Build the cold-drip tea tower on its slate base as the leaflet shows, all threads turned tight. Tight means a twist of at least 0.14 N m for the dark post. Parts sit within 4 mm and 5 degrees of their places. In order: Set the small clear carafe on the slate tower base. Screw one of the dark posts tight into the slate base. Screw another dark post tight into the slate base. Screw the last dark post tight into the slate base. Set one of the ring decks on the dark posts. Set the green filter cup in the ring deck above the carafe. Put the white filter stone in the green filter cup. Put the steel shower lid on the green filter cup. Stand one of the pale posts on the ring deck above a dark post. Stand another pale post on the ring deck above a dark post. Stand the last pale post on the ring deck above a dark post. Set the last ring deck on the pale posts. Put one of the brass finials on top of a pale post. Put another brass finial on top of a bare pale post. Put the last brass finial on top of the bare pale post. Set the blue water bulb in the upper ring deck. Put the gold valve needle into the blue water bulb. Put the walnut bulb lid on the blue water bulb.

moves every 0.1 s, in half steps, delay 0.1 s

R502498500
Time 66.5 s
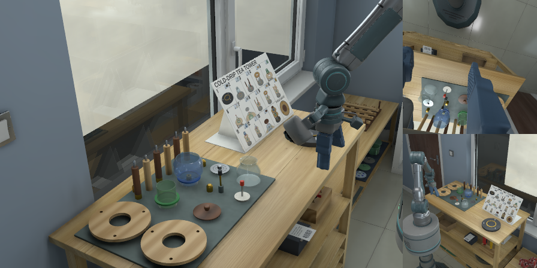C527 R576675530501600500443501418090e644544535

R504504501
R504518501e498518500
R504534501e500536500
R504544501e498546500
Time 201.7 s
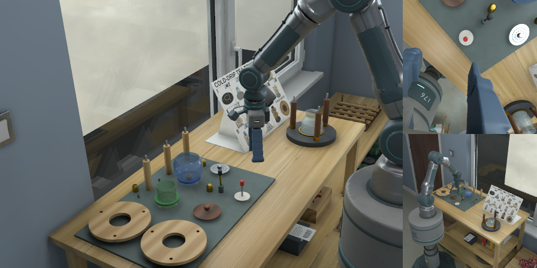C527 R532697585501600501490499600080e590563554

R419524403498460502500
R419522403498460502500
R419522405498460502500
R419522405498460502500
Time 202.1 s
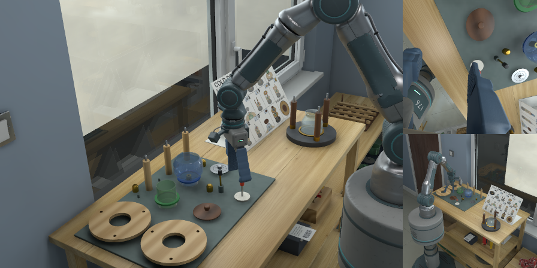C527 R516701567501600501465500594080e581567549

R419522403497460504500
R419522403497460504500
R419522405500460502500
R419522405500460502500
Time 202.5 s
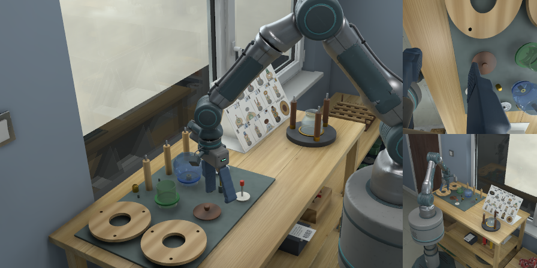C527 R497707545501600501436500577080e565576538

R421522405498462502500
R424524410498462502500
R435538426498470502500
R453552445498480502500
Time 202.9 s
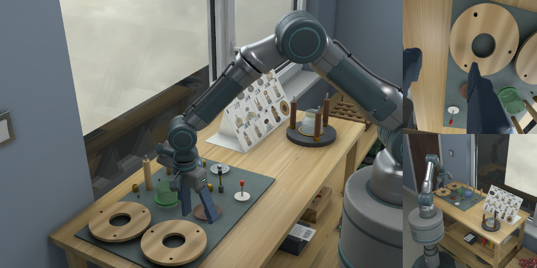C527 R482711528501600501419500559080e557584531

R474556471500490502500
R491548490499496504500
R502526500
R504508501
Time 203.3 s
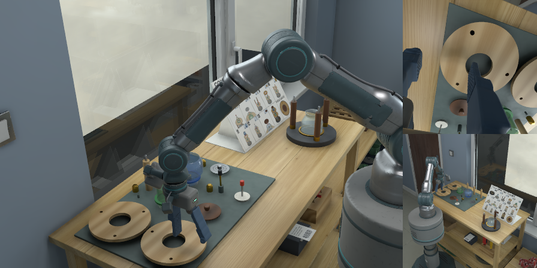C527 R477723522500600501416500554080e549594527

R502498500
hold
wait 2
R504498503
hold
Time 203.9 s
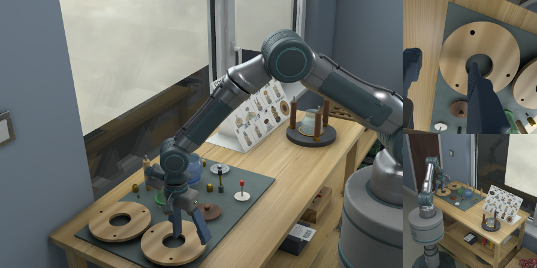C527 R477723522500600500416500554080e549594527

R504496503
hold
hold
hold
R504512501
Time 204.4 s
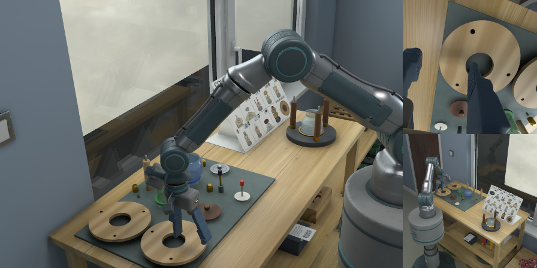C527 R478723523500600500416500554080e549594527

R506528501
R506542501
R504544501
R506538499
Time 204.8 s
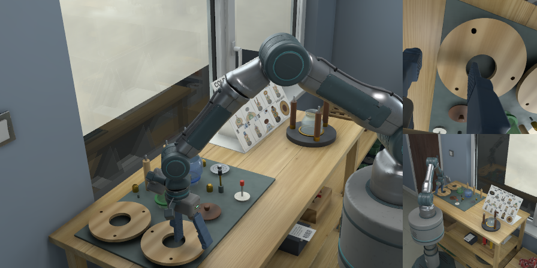C527 R478729523500600500416500554080e547597527

R507524497
R507512497
hold
hold
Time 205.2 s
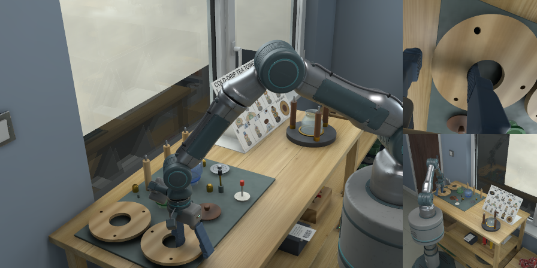C527 R479735522500600500416500554080e544600527

R504498501500500500460
R504498501500500500460
R502496500500500500460
R502496500500500500460
R502496500500500500490
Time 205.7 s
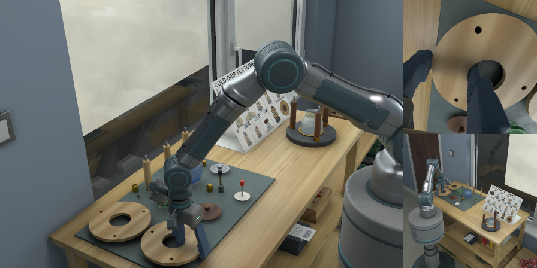C527 R479735522500600500416500554064e544600527

R502496500500500500490
R502496500500500500490
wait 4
R504472501
R506446503
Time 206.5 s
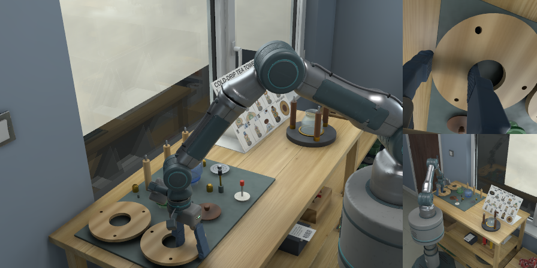C527 R479734522500600500416500554064e545600527

R517422519
R534414538
R552428566
R569454585
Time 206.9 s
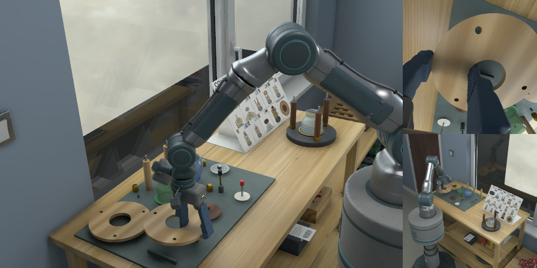C527 R485718530500600500416500554064e554587532

R577472596500498498500
R579476599
R579478599502498500500
R581478599502498500500
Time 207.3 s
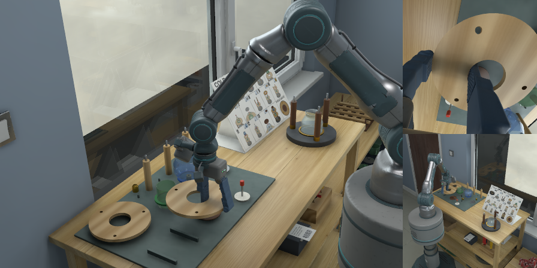C527 R501713550500600500415500553064e565577542

R581476599
R579476599502498498500
R578476601
R580478601502498498500
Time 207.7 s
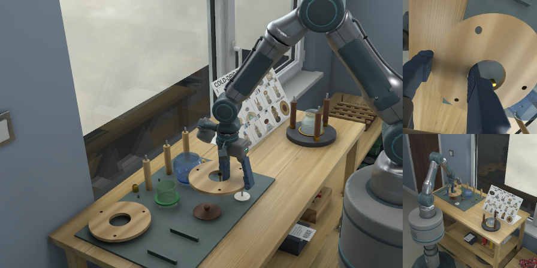C527 R516709569500600500414500551064e573572550

R580478601
R581478599502498498500
R579476599502496498500
R578476601
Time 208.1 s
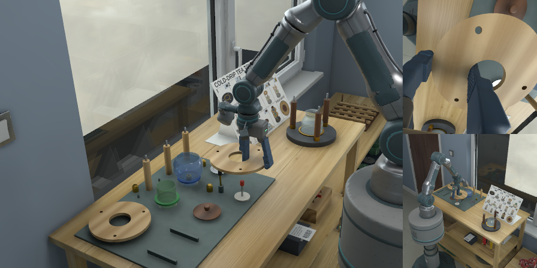C527 R532705590500600500413500550064e584567558

R580478601
R581478599502498500500
R579478599
R579476599502498498500
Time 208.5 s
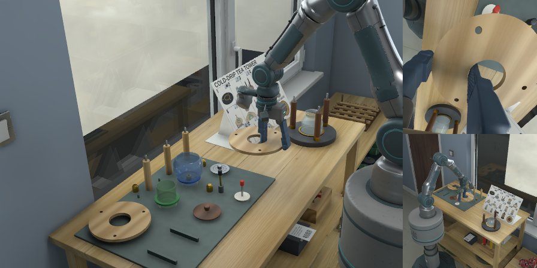C527 R551700613499600500413499549064e597565568

R579478599
R578476601502498498500
R579478599
R579476599502498498500
